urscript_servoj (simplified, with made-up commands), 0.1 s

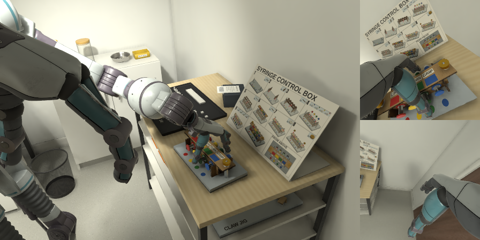R joints 76 68 -35 120 -109 96 -139, 591 -364 534, 0 0 -100, 100 0 0, 119, tips 21 -14 152, 30 130 154, 6 130 155. L joints 46 32 -48 96 11 -90 77, 724 213 60, 0 0 -100, -81 -59 0, 119, tips 22 14 152, 33 -125 155, 10 -131 154. Torso joints 556. Base. Camera 769 -581 729, -16 82 -54, 99 14 -7
right: servoj([1.3222, 1.1806, -0.6141, 2.0858, -1.9013, 1.6718, -2.4340])
right: rq_move(0)
right: set_thumb([0.021, -0.014, 0.152])
right: set_index([0.030, 0.130, 0.154])
right: set_middle([0.006, 0.130, 0.155])
left: servoj([0.7999, 0.5653, -0.8442, 1.6732, 0.1881, -1.5746, 1.3468])
left: rq_move(0)
left: set_thumb([0.022, 0.014, 0.152])
left: set_index([0.033, -0.125, 0.155])
left: set_middle([0.010, -0.131, 0.154])
set_torso([0.556])
set_base([0.000, 0.000, 0.0000])

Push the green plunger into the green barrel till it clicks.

left: set_index([0.033, -0.131, 0.153])
set_base([0.000, 0.000, -0.0001])
